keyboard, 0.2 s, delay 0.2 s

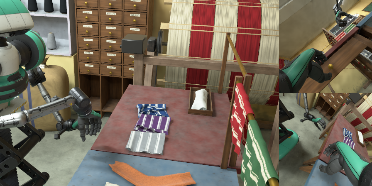R -196 635 1062, -1 100 -8, 19 8 98, 40, tips 15 19 125, 21 74 125, 4 74 125, -12 75 122, -28 77 109. L -209 795 1383, 91 29 -31, -20 94 29, 46, tips 15 -16 124, 21 -77 126, 4 -77 125, -12 -78 122, -28 -80 110. Base. Camera 1513, 1 39 92, 100 -3 0

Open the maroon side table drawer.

R> x1 L> d5 s1 l1 x7 thumb 1 -7 -1 index 0 3 -1 middle 0 2 -1 ring 0 3 0 little 0 3 0
